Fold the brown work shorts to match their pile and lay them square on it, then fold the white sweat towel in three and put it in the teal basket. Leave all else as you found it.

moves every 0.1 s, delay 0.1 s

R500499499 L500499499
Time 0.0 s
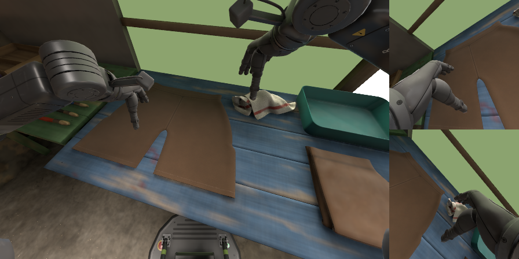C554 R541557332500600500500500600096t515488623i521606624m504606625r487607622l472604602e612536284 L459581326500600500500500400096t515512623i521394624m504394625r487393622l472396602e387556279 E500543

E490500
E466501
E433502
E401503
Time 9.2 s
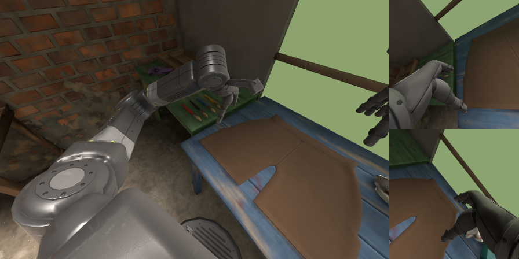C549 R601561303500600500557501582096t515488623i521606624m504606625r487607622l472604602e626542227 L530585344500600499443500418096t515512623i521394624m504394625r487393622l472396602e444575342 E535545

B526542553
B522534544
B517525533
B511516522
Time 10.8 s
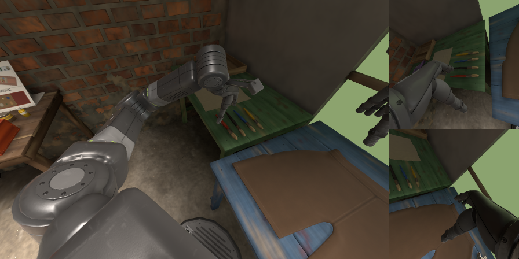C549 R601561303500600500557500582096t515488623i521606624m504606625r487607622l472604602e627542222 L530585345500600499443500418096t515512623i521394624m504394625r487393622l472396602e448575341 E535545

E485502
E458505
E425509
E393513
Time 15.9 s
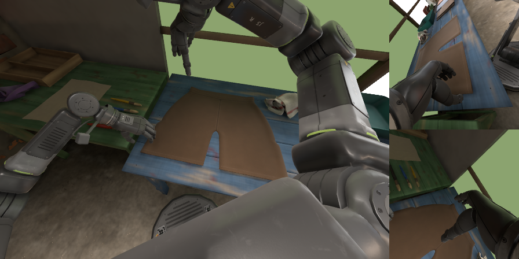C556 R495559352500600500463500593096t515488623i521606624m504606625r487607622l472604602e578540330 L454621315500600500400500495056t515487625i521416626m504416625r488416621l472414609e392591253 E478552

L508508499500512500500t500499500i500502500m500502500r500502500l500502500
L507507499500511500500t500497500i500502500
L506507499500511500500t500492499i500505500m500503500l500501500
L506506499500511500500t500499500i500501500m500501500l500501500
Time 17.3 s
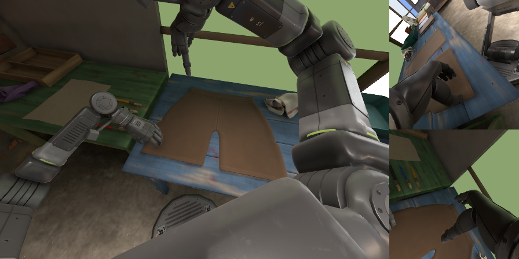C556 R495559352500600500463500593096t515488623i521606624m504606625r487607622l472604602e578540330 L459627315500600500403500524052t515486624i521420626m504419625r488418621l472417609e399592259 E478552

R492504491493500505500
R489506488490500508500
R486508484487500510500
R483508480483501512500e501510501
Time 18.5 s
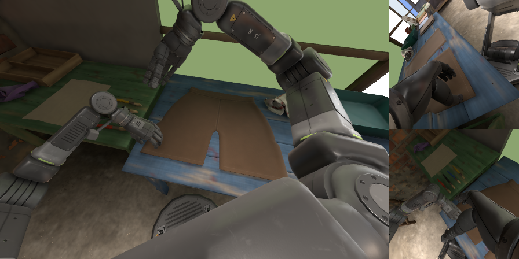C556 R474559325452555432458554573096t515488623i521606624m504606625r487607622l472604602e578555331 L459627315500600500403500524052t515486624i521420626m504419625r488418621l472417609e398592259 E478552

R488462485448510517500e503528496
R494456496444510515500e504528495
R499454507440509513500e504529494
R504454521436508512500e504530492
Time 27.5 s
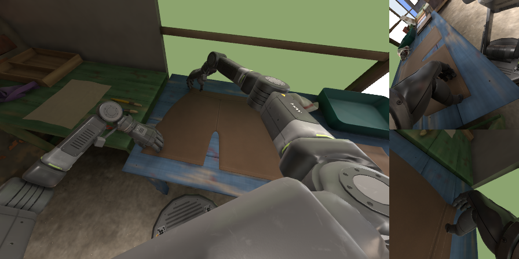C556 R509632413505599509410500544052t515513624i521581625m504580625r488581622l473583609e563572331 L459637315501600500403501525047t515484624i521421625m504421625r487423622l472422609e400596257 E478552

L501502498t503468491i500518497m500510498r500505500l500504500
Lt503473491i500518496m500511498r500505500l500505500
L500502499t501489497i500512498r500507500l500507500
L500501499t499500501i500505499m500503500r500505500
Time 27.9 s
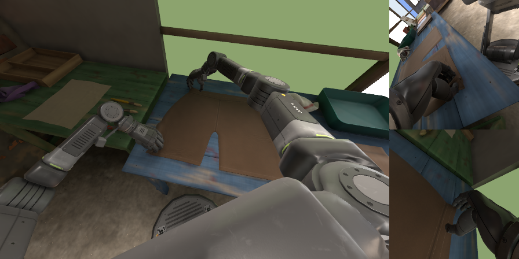C556 R509632413505599509410500544052t515513624i521581625m504580625r488581622l473583609e563572331 L459637314501600499403501525005t518454617i521437623m504432623r487428622l472427609e400596257 E478552

L501501498t498510504i500498501m500499501r500501500l501500500
L501502498t498518506i500494502m500498502r500498500l500498500
Lt498519505i500492502m500497502r500497500l500497500
L501502498t499513503i500493502m500498502r500501500l500501500
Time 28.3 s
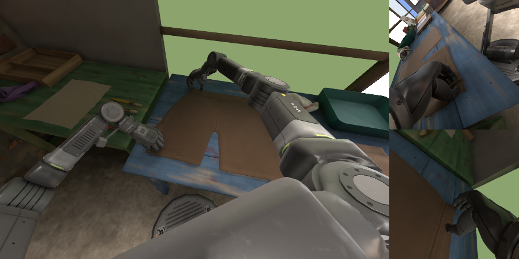C556 R509632413505599509410500544052t515513624i521581625m504580625r488581622l473583609e563572331 L460637314501600499403501525017t516467622i521437624m504433624r487430622l472428609e400596257 E478552

L501503498t499510503i500494502r500501500l500501500
L501503498t500503501i500496501m500498501r500504500l500504500
L501503498t501491499i500502500m500501500r500505500l500505500
L501503499t503477493i500510497m500505498
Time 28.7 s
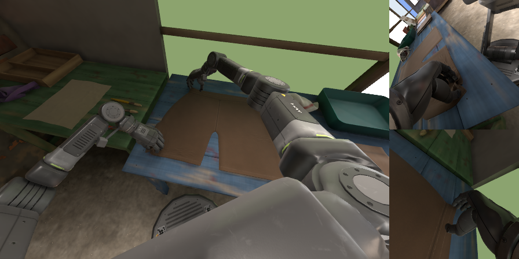C556 R509632413505599509410500544052t515513624i521581625m504580625r488581622l473583609e563572331 L460637314501600499403501525026t514473624i521433625m504432625r487433622l472431609e400596258 E478552

L501502498t504465485i500517494m500509497
L501501498t504469484i499518494m500510497r500502500l500502500
L501501498t503478489r500503500l500503500
Li499515495m500509497
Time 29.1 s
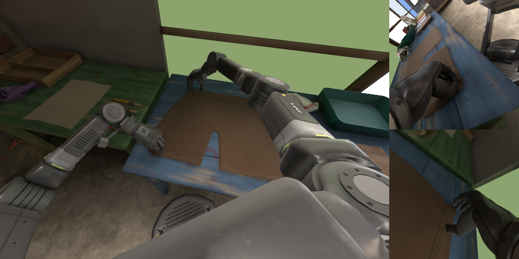C556 R509632413505599509410500544052t515513624i521581625m504580625r488581622l473583609e563572331 L461637314501600499403501525000t517453618i520439623m504436624r487437622l472435609e401596258 E478552

L501502498t503480489i500517494m500510497r500503500l500503500
L502502498t503479488i500519493m501511497r500503500l500503500
Li500520493r500503500l500503500
L502502498t503478487r500503500l500503500
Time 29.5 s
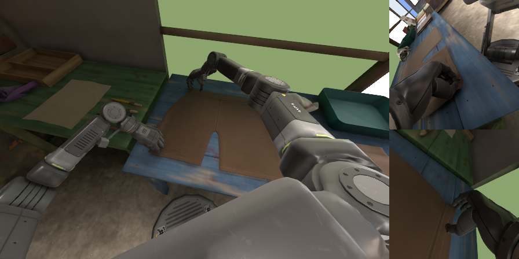C556 R509632413505599509410500544052t515513624i521581625m504580625r488581622l473583609e563572331 L462637314501600499403501525000t517453619i521439624m504440624r487441622l472439609e401596258 E478552

L502502498t503477487i499520492m500509496
L502502498500500500500t502476486i498521491m500510496r500502500l500502500
L502502498
Lt503476486r500502500l500502500
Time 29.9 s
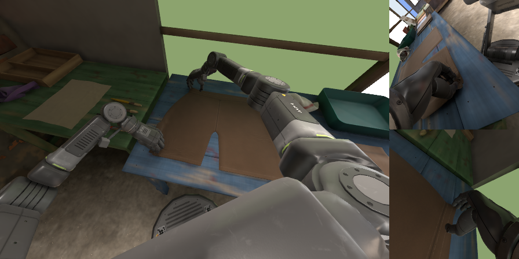C556 R509632413505599509410500544052t515513624i521581625m504580625r488581622l473583609e563572331 L463637314501600499403501525000t516452619i519439625m504441624r487443622l472441609e401597258 E478552

L501502498i501522491
hold
Lt503475486m500510496
hold
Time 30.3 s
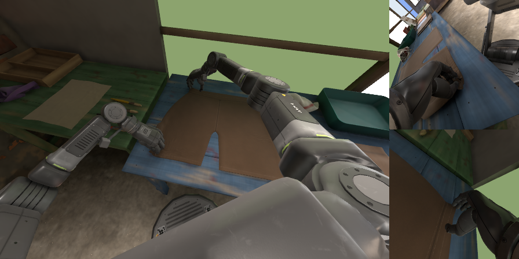C556 R509632413505599509410500544052t515513624i521581625m504580625r488581622l473583609e563572331 L463637314501600499403502525000t520452619i525439625m504441624r487445622l472443609e401597258 E478552

L499502498r500501500l500501500
Lt500474485i494523491m501511495
Lr500501500
Li496525490r500501500l500501500
Lr500501500
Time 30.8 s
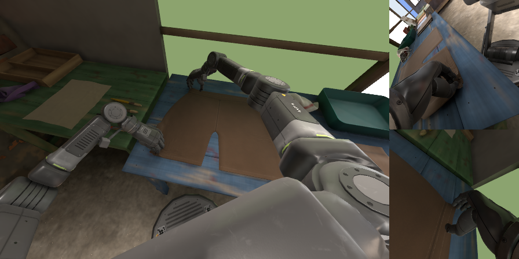C556 R509632413505599509410500544052t515513624i521581625m504580625r488581622l473583609e563572331 L463637313501600499403502525000t518451620i518438626m504443624r487446622l472444609e401597258 E478552

Lt502474484i500526489m500510495r500501500
Lm500511495r500501500l501501500
hold
hold
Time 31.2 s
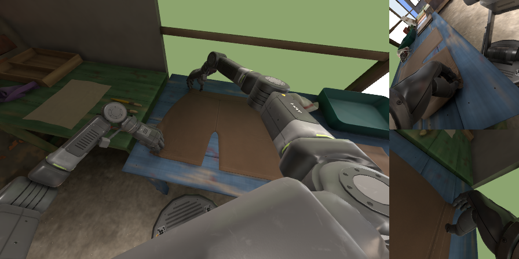C556 R509632413505599509410500544052t515513624i521581625m504580625r488581622l473583609e563572331 L463637313501600499403502525000t518451620i519438626m504443625r487447622l472445609e401597258 E478552

hold
hold
R501504499500500501500
R502509499501500502500
R503512499
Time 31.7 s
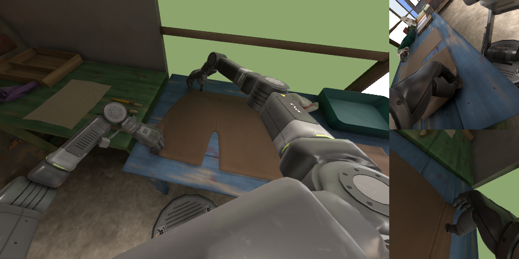C556 R509634413504599510410499544052t515513624i521581625m504580625r488581622l473583609e563574331 L463637313502600499403502525000t517451620i517438626m504444625r487447622l473445609e401597258 E478552

R502509500
R500506499
R499503499
R500503499
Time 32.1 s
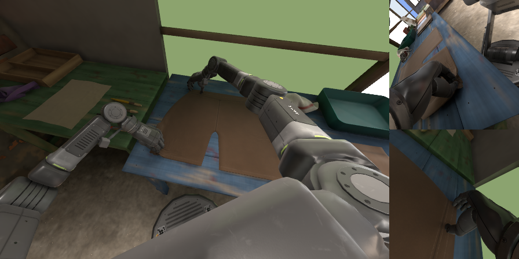C556 R509637413503599510410498544053t515513624i521581625m504580625r488581622l473583609e562575331 L463637313502600499403502525000t517451620i517438626m504444625r487447622l473445609e401597258 E478552

hold
Li503526489
Rt500501501
Ri500500501
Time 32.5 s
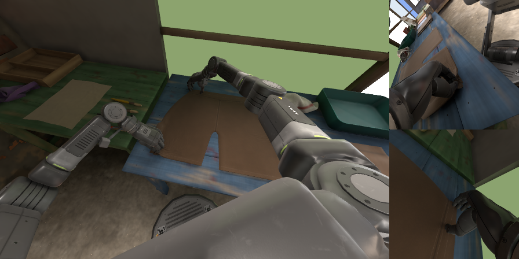C556 R509637413503599510410498544053t515513624i521580625m504580625r488581622l473583609e562575331 L463637314502600499403502525000t518451620i518438626m504444625r487447622l473445609e401597258 E478552

Lr500501500
hold
hold
R501502499t500502500
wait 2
Ri500498500m500498500r500498500l500498500
Rt500506499i500496499r500494500l500494500
Rt501514498i500492499m500497499r500494500l500494500
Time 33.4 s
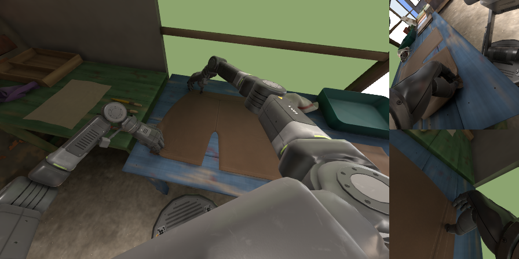C556 R509637413503599510410498544051t515513625i521580626m504579625r488580622l473581609e562575331 L463637314502600499403502525000t518451620i518438626m504444625r487448622l473445609e401597258 E478552

R502502498t502526495i500486498m500493499r500495500l500495500
R502502498t503534491i500482497m500490498r500496500l500496500
R502502498t502526492i500485496m500490498r500494500l500495500
R502501498t500510497i500492498m500493499r500493500l500493500
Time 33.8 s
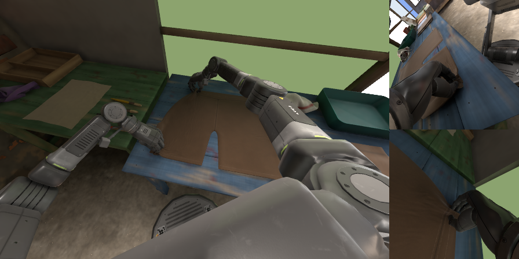C556 R510637413503599510410498544011t517541619i521564623m504570624r488573622l473574609e563575331 L463637314502600499403502525000t518451620i518438626m504444625r487448622l473445609e401597258 E478552

R502501498t499498501i500498500m500498500r500496500l500496500
R502501498t499489504i500503501m500502501r499500500l500500501
R502502498t498482506i500507502m500504502r500503500l500503500
R502502498t498484505i500506502m500502502r500501500l500501500
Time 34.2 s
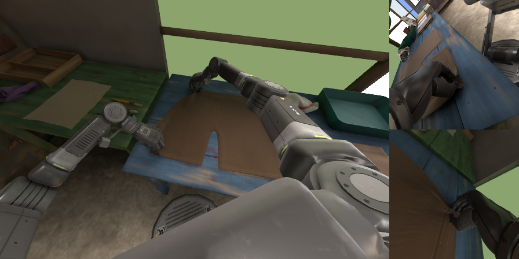C556 R511637413503599510410498544013t516538621i521563623m504567624r487568622l472571610e564576330 L463637314502600499403502525000t518451620i518438626m504444625r487448622l473445609e401597258 E478552

R502503498t499487503i500505502
R503504498t500493502r500498500l500498500
R503504497t500499501i500501500r500495500l500495500
R503504497t501508498i500496499m500498499
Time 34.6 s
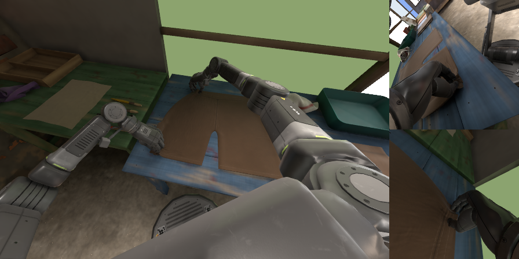C556 R511637413503599511410498544024t515529624i521568625m504569625r488568622l472570609e564576331 L463637314502600499403502525000t518451620i518438626m504444625r487448622l473445609e401597258 E478552

R503504497t502519494i500490497m500495498
R503504497t504529488i499484495m500492497
R503503498t504529485i499483494m500491497r500499500l500499500
R503502498t504522488i499485495m500493498r500498500l500498500
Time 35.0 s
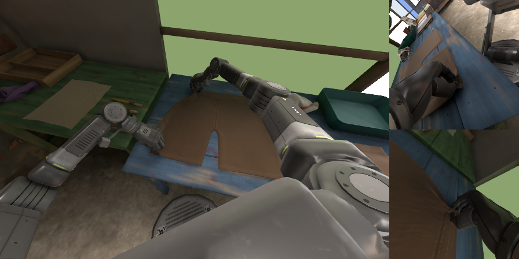C556 R512637412503599510410498544002t516546619i521562623m504563623r488564622l472566609e566576330 L463637314502600499403502525000t518451620i518438626m504444625r487448622l473445609e401597258 E478552

R503502498t504522488i500484495m500493498r500498500l500497500
R504503498t504522488i500483494m500493498r500497500
Rt504523487i499481493m500491497r500497500l500497500
R503503497
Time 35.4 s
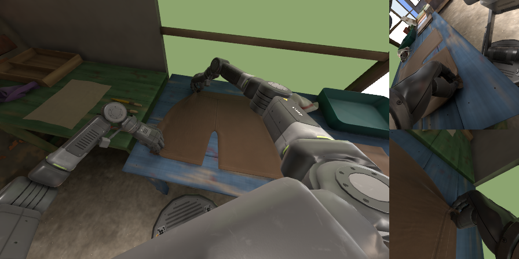C556 R512637412502599511410497544001t516547619i521563624m504563624r488561622l472563609e567576330 L463637314502600499403502525000t518451620i518438626m504444625r487448622l473445609e401597258 E478552

R503503497i499480493m501491497
R504503498t504524486r500499500
R504504498m501491497r500499500l500499500
R504504498i500479493
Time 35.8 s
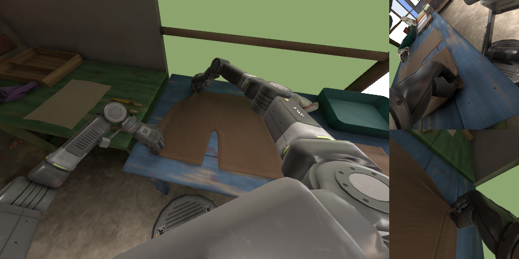C556 R513637411502599511410497544001t516547619i520563624m504562624r488559622l472561609e568576330 L463637314502600499403502525000t518451620i518438626m504444625r487448622l473445609e401597258 E478552

Rm500490497r500499500l500499500
R503504498t504525486i500478492r500499500
R503504498m500490496r500498500l501498500
Ri500478491m501489496
Rt505526485i500477491
Rr500499500l500499500
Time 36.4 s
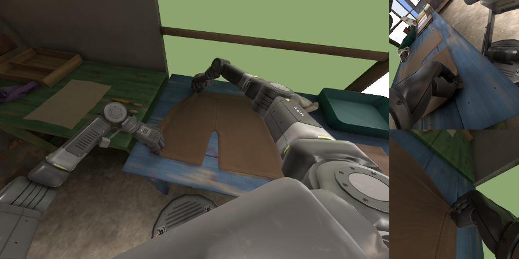C556 R513637411502599511410497544000t515547620i518563625m504562625r488557622l473559609e568576330 L463637314502600499403502525000t518451620i518438626m504444625r487448622l473445609e401597258 E478552

R502503499
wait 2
R503500499t505526484m500488495 L500499498
R503498499 L500495498
R503495499 L501491499
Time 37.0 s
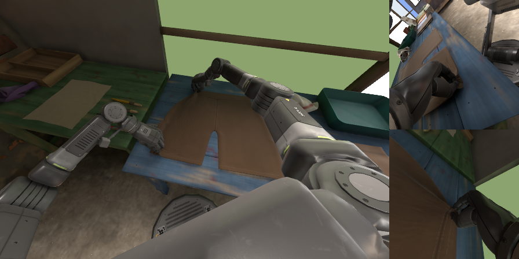C556 R513637411502599510410497544000t515547620i517563625m504561625r488556622l473558609e568576330 L463637314501600499403502525000t518451620i518438626m504444625r487448622l473445609e401597258 E478552

R502492498i503476491 L502487499
R502490498t506527484r500499500l500499500 L503485498l500501500
R501489498 L504484497
R501488498 L504484498
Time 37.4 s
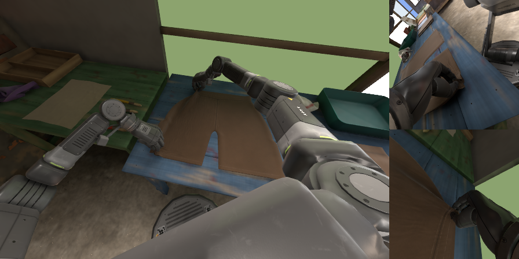C556 R514635411503599510410498544000t516547620i520562626m503561625r488556622l473558609e570575329 L464632313501600499403501525000t518451620i518438626m504444624r487448622l473445609e401595259 E478552

R501488499i500476490r500499500 L505482498i501527489
R502487499 L506479498
R502487498 L508477497
R503486498t502528483m501488495l500499500 L510475497t500473483m501510495
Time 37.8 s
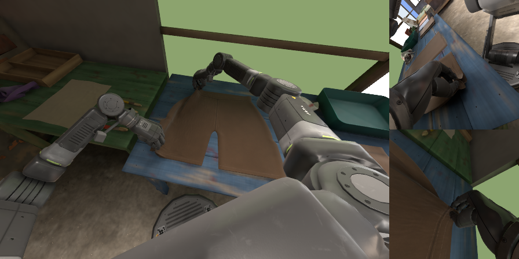C556 R515631411503599510410498544000t519547620i525562626m503561625r488555622l473557609e572573329 L466625313501600499403501525000t520451620i522439626m504445624r487448622l473446609e401593261 E478552

R503487498 L512473496
R504487498 L513473496
R504487497 L515473495r500501500
R504487498 L515475495
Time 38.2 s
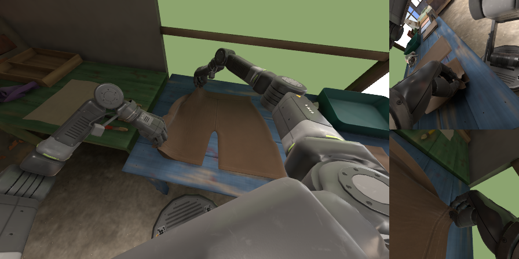C556 R516625410503599510410498544000t520547620i526562626m503560625r488555622l472556609e575571329 L471614312501600499403501525000t521451620i523439627m504445624r487448622l473446609e402589265 E478552

R505487498 L515478495
R505488497 L515481496
R505489497 L515483496
R506491497 L515485495
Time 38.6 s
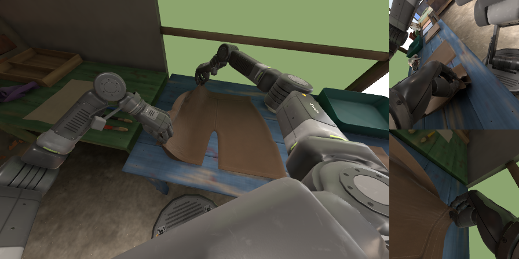C556 R518621410503599510410498544000t520547620i526562626m503560625r488555622l472556609e577569329 L477607310501600499403501525000t521451620i523439627m504445624r487449622l473446609e404587269 E478552

R506491498 L514487495
R506492497 L513488496
R505492497 L513489496
R506492497 L512491496
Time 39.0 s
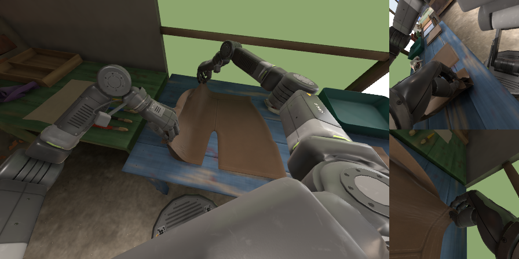C556 R521618409503599510410498544000t520547620i526562626m503560625r488555622l472556609e580568328 L483601309501600499403501525000t521451620i523439627m504445624r487449622l473446609e408584273 E478552

R505493498 L511493496
R503495499 L507495497
hold
hold
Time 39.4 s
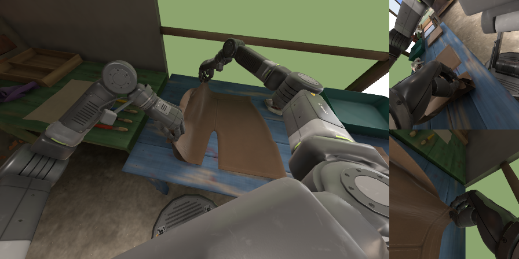C556 R523616409503599510410498544000t520547620i526562626m503560625r488555622l472556609e581567328 L487599308501600499403501525000t521451620i523439627m504445624r487449622l473446609e410583274 E478552

hold
hold
hold
hold
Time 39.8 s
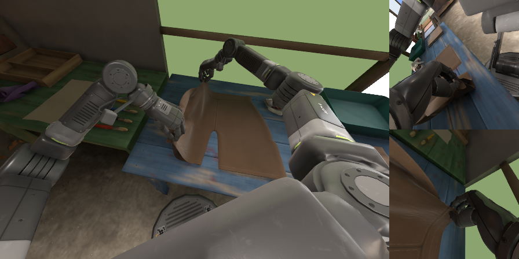C556 R523616409503599510410498544000t520547620i526562626m503560625r488555622l472556609e581567328 L487599308501600499403501525000t521451620i523439627m504445624r487449622l473446609e410583274 E478552

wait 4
B498498501
B494491504
B488481508
B481471512
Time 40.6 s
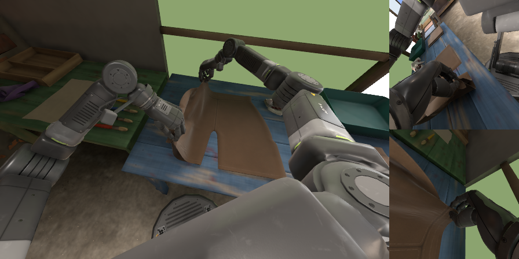C556 R523616409503599510410499544000t520547620i526562626m503560625r488555622l472556609e583567328 L487599308501600499403502525000t521451620i523439627m504445624r487449622l473446609e411583274 E478552

B475463515
B470456518
B467450520
B465447521
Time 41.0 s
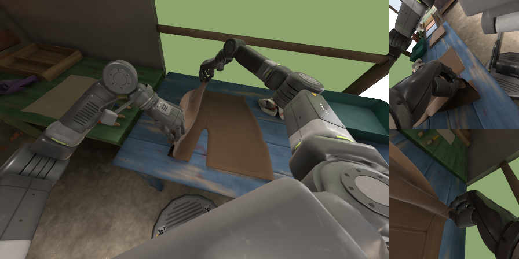C556 R523616409503599510410498544000t520547620i526562626m503560625r488555622l472556609e583567328 L488599308501600499403501525000t521451620i523439627m504445624r487449622l473446609e411583274 E478552

B464447522
R499499499 B465447522
B467449521
B469453519
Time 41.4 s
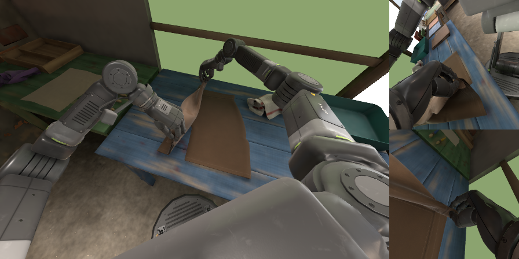C556 R522616409503599510410498544000t520547620i526562626m503560625r488555622l472556609e583567328 L487599308501600499403501525000t521451620i523439627m504445624r487449622l473446609e412583273 E478552

B473460516
B477467514
B483475510
B490485506
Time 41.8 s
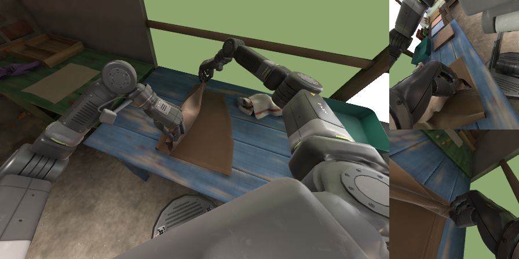C556 R522616409503599510410498544000t520547620i526562626m503560625r488555622l472556609e580567328 L486599308501600499403501525000t521451620i523439627m504445624r487449622l473446609e408583274 E478552

hold
hold
hold
hold
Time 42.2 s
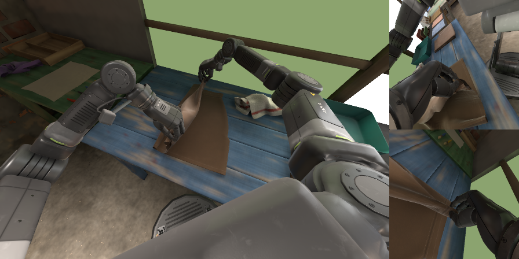C556 R522616409503599510410498544000t520547620i526562626m503560625r488555622l472556609e580567328 L486599308501600499403501525000t521451620i523439627m504445624r487449622l473446609e409583274 E478552

hold
hold
hold
hold
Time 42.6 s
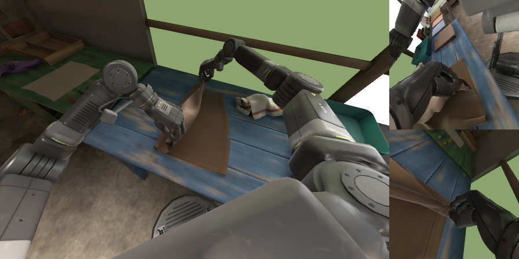C556 R523616409503599510410498544000t520547620i526562626m503560625r488555622l472556609e581567328 L487599308501600499403501525000t521451620i523439627m504445624r487449622l473446609e410583274 E478552

hold
hold
L501499498
R502499498500500502500 L506500496501500501500
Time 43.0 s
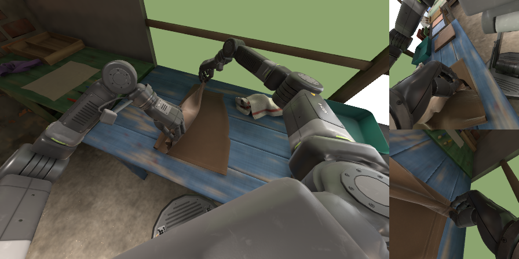C556 R523616409503599510410498544000t520547620i526562626m503560625r488555622l472556609e582567328 L487599308501600499403501525000t521451620i523439627m504445624r487449622l473446609e410583274 E478552

R502499498500499503500 L512502495501501502500
R503500498500499504500 L515503494502501503500
R503500499500499504500 L516504493502501504500
R503501498499499504500 L516504493502501504500
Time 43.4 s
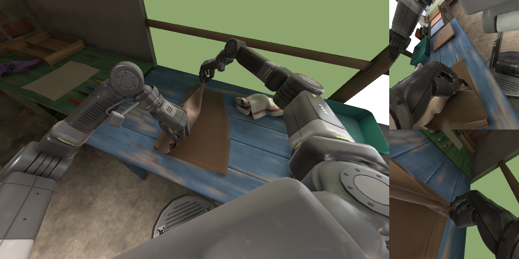C556 R523616409499599510410495543000t520547620i526562626m503560625r488555622l472556609e583568327 L491600307499600500403499526000t521451620i523439627m504445624r487449622l473446609e412583276 E478552

R503500498500499505500 L518505493501501504500
R503501498500499506500 L519506493502501504500
R504502498500499506500 L520507492502501504500
R504502498499499506500 L521508492502502504500
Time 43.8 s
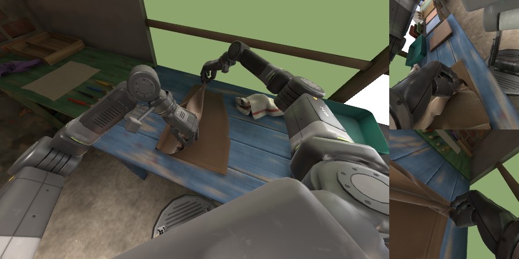C556 R524617408492599510410489542000t520547620i526562626m503560625r488555622l472556609e584570326 L498602305493600502404492527000t521451620i523439627m504445624r487449622l473446609e418583279 E478552

R505503497499499506500 L521509492502502505500
R505503497500498507500 L521511492503501505500
R506504497500498507500 L522512492503501505500
R507505497502498508500 L523514491503502506500e519492510
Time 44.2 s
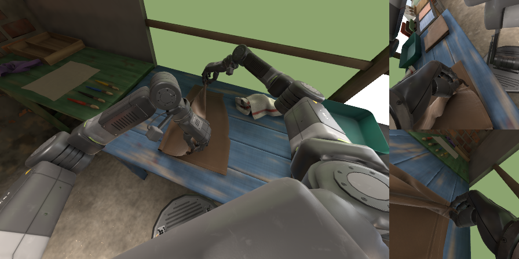C556 R526619408483598509411481541000t520548620i526562626m503560625r488555622l472556609e585573325 L506606302486599506405485529000t521451620i523439627m504445624r487449622l473446609e425582282 E478552

R507505496503499508500 L523516492502502506500e519485511
R508506496504499508500 L522518493502501506500e518482511
R507506496504499508500 L521518493503501506500e520483510
R508507496504499508500 L519519493503501506500e521484510
